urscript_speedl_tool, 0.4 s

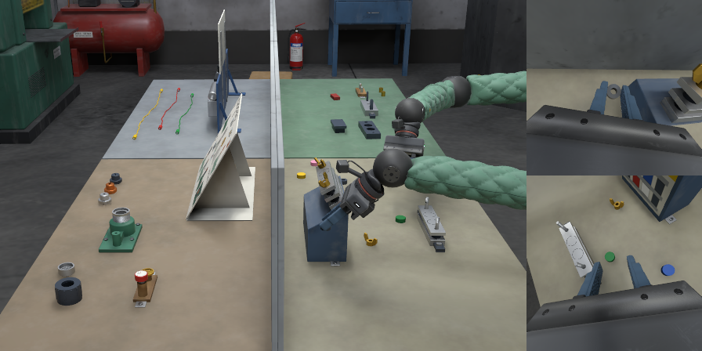R 386 738 1797, -22 75 -62, -94 0 34, 45. L 146 704 1442, -68 72 16, 24 0 97, 24. Camera 1730, 0 38 93, 100 1 0

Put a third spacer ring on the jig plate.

speedl(in_tool([-0.123, 0.191, -0.095, -0.37, 0.05, 0.43]), a=5) # right
rq_move(152) # right
speedl(in_tool([-0.142, 0.113, -0.144, 0.18, 0.00, -0.18]), a=5) # left
rq_move(228) # left
